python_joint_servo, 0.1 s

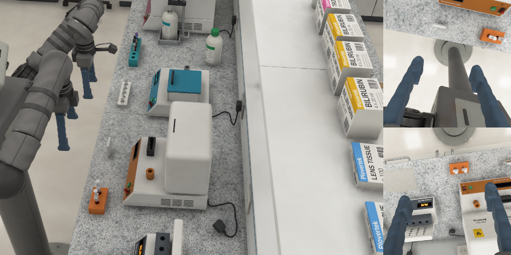R joints 131 30 -77 104 -99 141 -157, 327 -94 443, 0 0 -100, -15 99 0, 124. L joints 136 48 -86 119 -93 134 -142, 304 185 395, 0 0 -100, 14 -99 0, 81. Camera 813 -1083 1478, -8 72 -69, 99 15 5
right.servo_j([2.287, 0.526, -1.348, 1.816, -1.735, 2.462, -2.735])
right.gripper.move(0.124)
left.servo_j([2.369, 0.829, -1.493, 2.077, -1.620, 2.344, -2.480])
left.gripper.move(0.081)

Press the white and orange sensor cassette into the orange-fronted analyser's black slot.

left.servo_j([2.233, 0.918, -1.510, 2.232, -1.662, 2.204, -2.392])
